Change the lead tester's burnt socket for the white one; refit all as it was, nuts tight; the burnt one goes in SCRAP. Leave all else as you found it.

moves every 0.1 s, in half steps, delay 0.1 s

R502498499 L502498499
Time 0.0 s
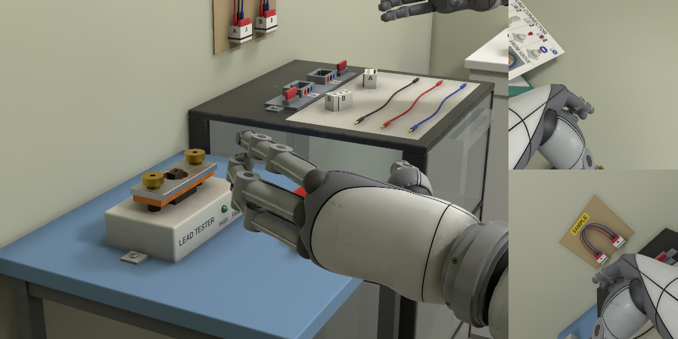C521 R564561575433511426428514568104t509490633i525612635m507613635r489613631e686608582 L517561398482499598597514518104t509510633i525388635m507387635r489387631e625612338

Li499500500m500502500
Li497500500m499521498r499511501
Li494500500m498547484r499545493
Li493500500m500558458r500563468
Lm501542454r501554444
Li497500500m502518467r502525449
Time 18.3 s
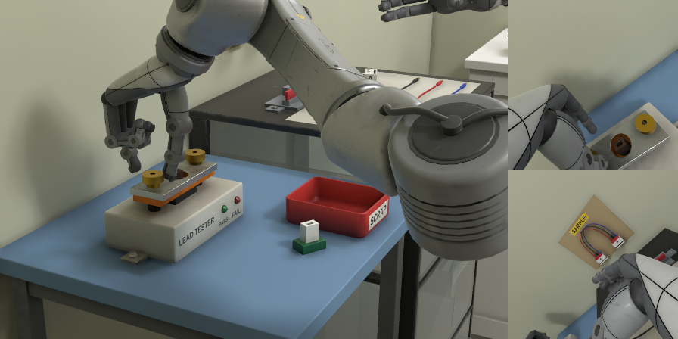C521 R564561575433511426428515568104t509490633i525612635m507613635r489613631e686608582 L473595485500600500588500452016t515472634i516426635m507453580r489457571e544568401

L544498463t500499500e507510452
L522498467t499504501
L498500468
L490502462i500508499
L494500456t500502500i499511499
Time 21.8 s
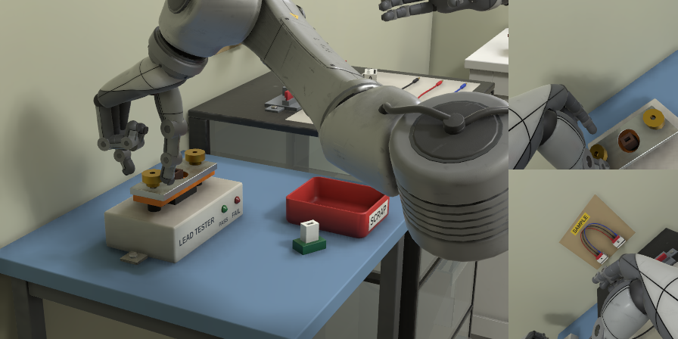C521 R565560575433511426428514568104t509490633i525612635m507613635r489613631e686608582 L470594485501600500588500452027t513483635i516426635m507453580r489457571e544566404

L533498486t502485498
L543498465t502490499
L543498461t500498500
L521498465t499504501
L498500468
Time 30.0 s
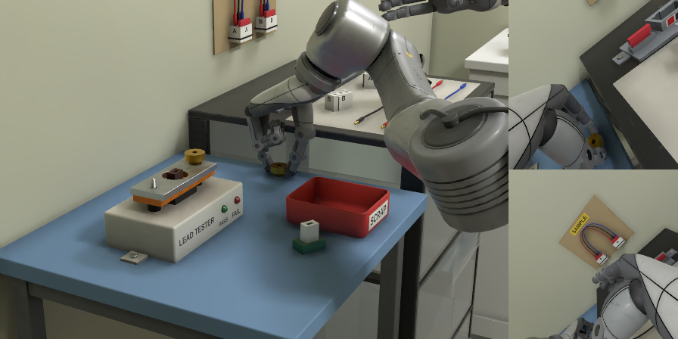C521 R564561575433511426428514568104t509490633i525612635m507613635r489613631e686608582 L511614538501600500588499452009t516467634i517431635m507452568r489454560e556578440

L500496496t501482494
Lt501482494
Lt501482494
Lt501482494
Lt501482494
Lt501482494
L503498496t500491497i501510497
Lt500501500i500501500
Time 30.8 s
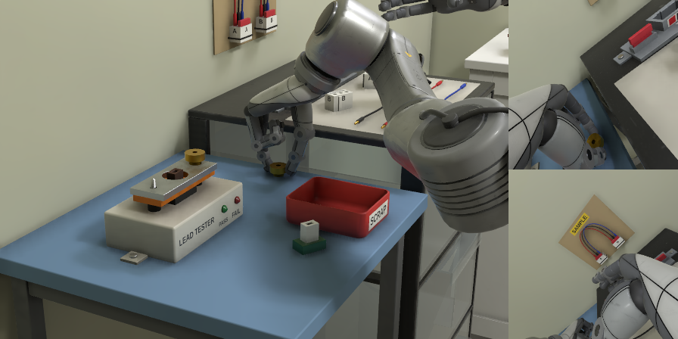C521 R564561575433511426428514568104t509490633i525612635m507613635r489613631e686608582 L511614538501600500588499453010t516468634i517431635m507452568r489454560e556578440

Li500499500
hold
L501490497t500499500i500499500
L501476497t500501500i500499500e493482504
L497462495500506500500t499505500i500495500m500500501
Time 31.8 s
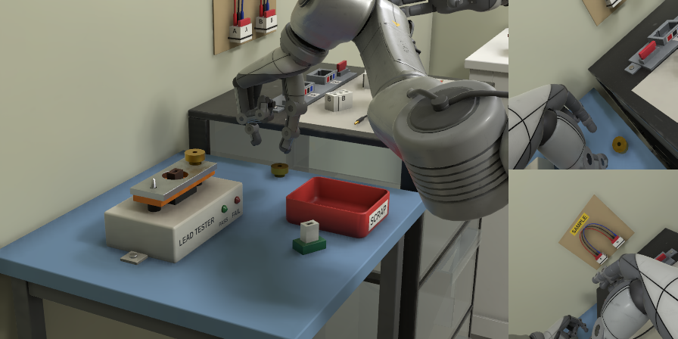C521 R564561575433511426428514568104t509490633i525612635m507613635r489613631e686608582 L504599528500600500575500434021t514475634i517424635m507453578r489456568e549571430

L449452423502528499500
L448458421501528497500
L445464420499530498500m500499501
L444470418500530500500
L449480425500530500500
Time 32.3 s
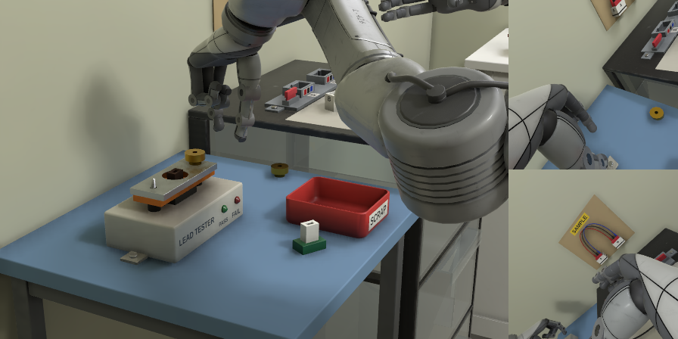C521 R564561575433511426428514568104t509490633i525612635m507613635r489613631e686608582 L491590511500600500557500418021t514475634i517424635m507453580r489457571e543563413

L457494434500532500500
L469502455500530500500
L485508474500522500500
L496512488500514500500
L499518494
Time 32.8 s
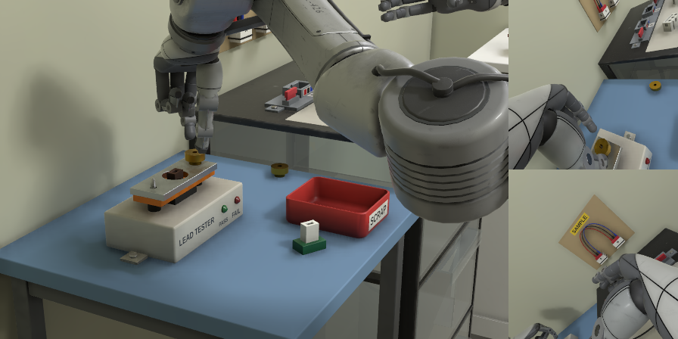C521 R564561575433511426428514568104t509490633i525612635m507613635r489613631e686608582 L484591501500600500537500407021t514475634i517424635m507453580r489457571e542561408

L501518497
L502518499
L502512499e499498503
L503506496e498496501
Le498500505
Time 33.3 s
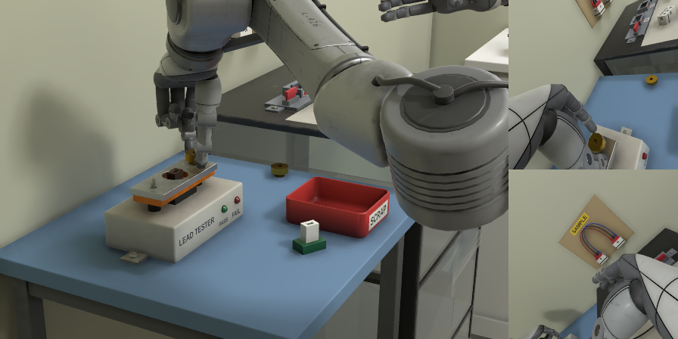C521 R564561575433511426428514568104t509490633i525612635m507613635r489613631e686608582 L484595500500600500537500407021t514475634i517424635m507453580r489457571e542562407

hold
hold
L500498500500502500500t501497500i500503500
Lt501495500i500505500
hold
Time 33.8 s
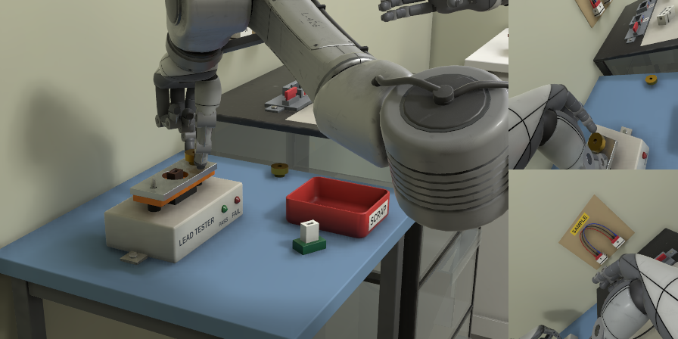C521 R564561575433511426428514568104t509490633i525612635m507613635r489613631e686608582 L484595501500600500536500407018t515473634i517426636m507453580r489457571e542562408

L502498499t501496500i500505500
Lt501497500i500505500
Lt501497500i500505500
Lt500501500i500505500
L502498499502496499500t500494499i500507498
L504498498502478499500t501483495i502517494m500500497r500499497
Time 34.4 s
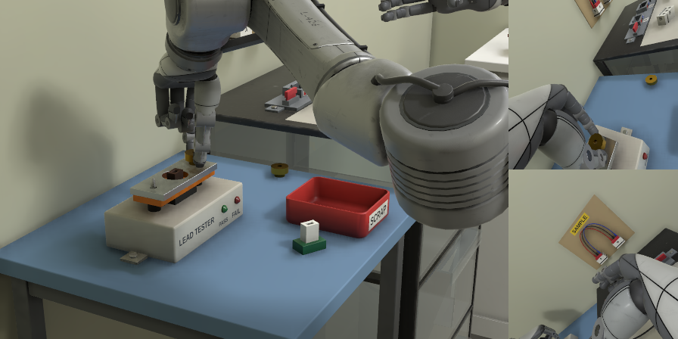C521 R564561575433511426428514568104t509490633i525612635m507613635r489613631e686608582 L484595501500600500536500407012t515470634i517431636m507453580r489457571e542562408

L503498496501458502500t503472490i505526489r500500497
L503498496501446502500t503470488i505527488m500500496r500500497
L504498498500444500500t503470489i503528488m500500497r500500497
L504496500500444500500t503471489m500500497r500500497
L504496500500444500500t503472489m500500497r500500497
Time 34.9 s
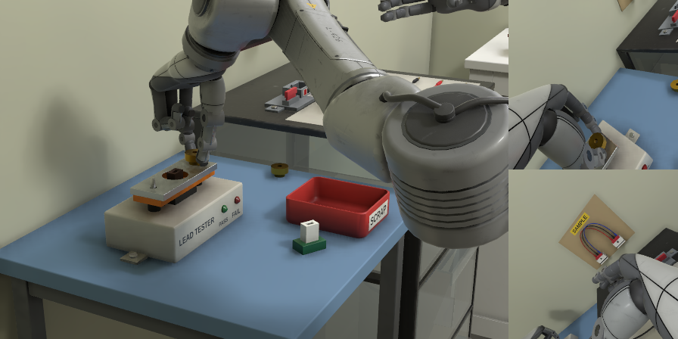C521 R564561575433511426428514568104t509490633i525612635m507613635r489613631e686608582 L483595501501600500573500432009t516468634i520433636m507453575r489456566e544567408

L504498500500444500500t504471489m500500497r500499497
L504498498498446501500t504471489m500500497r500499497
L504496500498464501500t504471489m500500497r500499497
Lt504472489i502529487m500500497
Lt504472489m500500497r500499498
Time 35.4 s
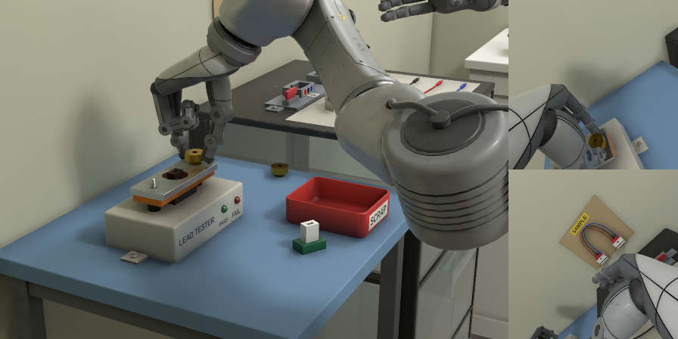C521 R564561575433511426428514568104t509490633i525612635m507613635r489613631e686608582 L484595501500600500592500461009t516467634i520433636m507452571r489455562e545569413

Lt504472489m500499498
Lt503478493i501522491
Lt501493498i500508498m500500501r500500501
Lt500501500i501500500r500501501
Li502500500
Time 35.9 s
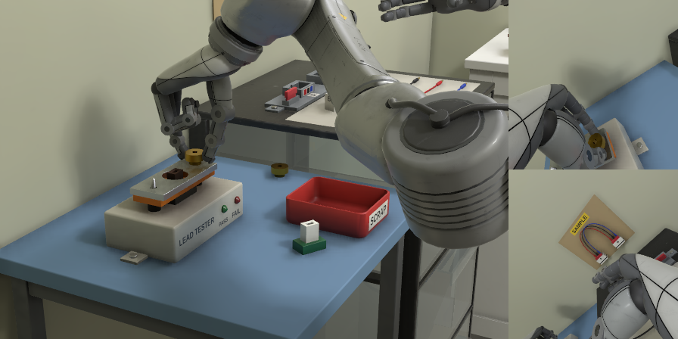C521 R564561575433511426428514568104t509490633i525612635m507613635r489613631e686608582 L484595501500600500592500461011t516468634i518431636m507452569r489455561e545569413

L501498497500502500500t500501500i501500500
L497498490500512500500t500501500i501500500
L489498483500520500500t500503500i501498500
L478498491500516500500t499505500i500495499m500501503r500501503
L471498505i498495499m500500506r500501506
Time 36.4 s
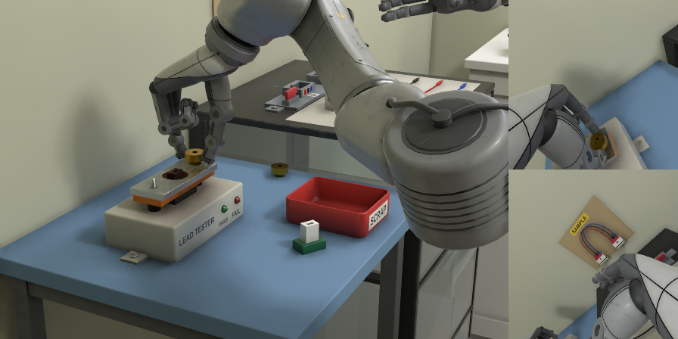C521 R564561575433511426428514568104t509490633i525612635m507613635r489613631e686608582 L481595499500600500588500452016t515472634i520428636m507453570r489456562e544568411

L489498519m500501508r500501506e499488525
L508498525t501497500i498499500m500500507r500500506e501492520
L511498532t501492499r500500504
L508498534t502489499i499501500m500500502
L518498514t502486499m500500501
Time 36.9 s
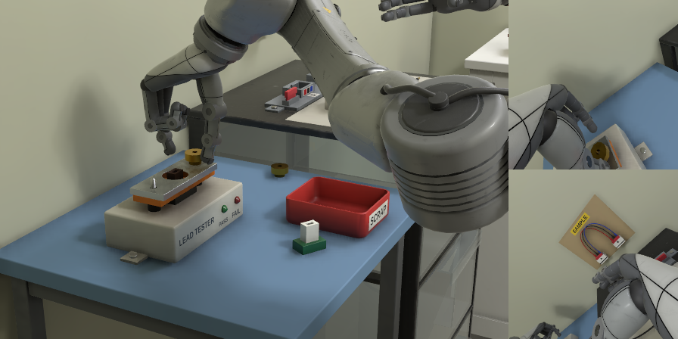C521 R564560575433511426428514568104t509490633i525612635m507613635r489613631e686608582 L481595505501600499588499452029t513484635i517425635m507453579r489456570e544566417

L533498486t503484499m500500501r500500501
L543498465t502488498
L543498461t500498500
L523498466t499504500
L498500470t499506501
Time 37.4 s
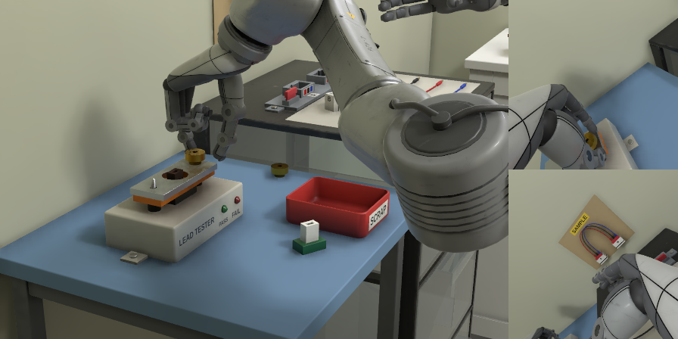C521 R564560575433511426428514568104t509490633i525612635m507613635r489613631e686608582 L489595501500600500588500452016t516468633i517419636m507453580r489456571e545570409

L492500461i499508499
L493500454i499511499
L483502475i499516498
L473500509i501520498
L462498532i501513498
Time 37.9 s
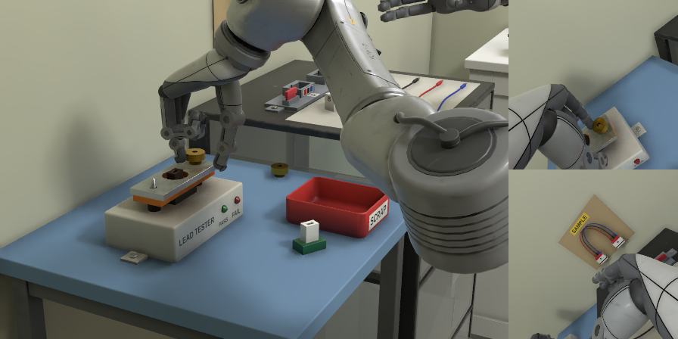C521 R564560574433511426428514568104t509490633i525612635m507613635r489613631e686608582 L484595496500600500588500452017t515474634i516427635m507453580r489456571e545569407

L461498535500500500500
L482498531i500499500
L506498526i499494501
L511498532t501492499i499493501
L508498534t502489499
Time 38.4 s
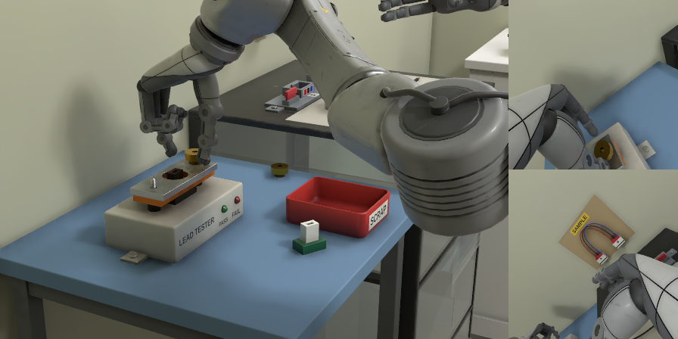C521 R564560574433511426428514568104t509490633i525612635m507613635r489613631e686608582 L481595503501600500588499452025t513482635i516429635m507453580r489456571e544567416

L518498514t502486498e500498504
L533498486t503484498
L542498464t502489498
L543498461t500498500
L522498467t499504501
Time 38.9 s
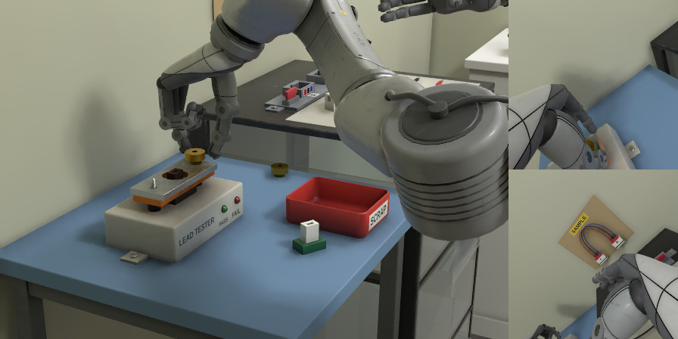C521 R564561575433511426428514568104t509490633i525612635m507613635r489613631e686608582 L487595502500600500588500452012t516467633i516425635m507453580r489456571e545569410

L498500470t499506501
L492500461i500509499
L494502456i500512498
L484502477i500517498
L473500509i501519498
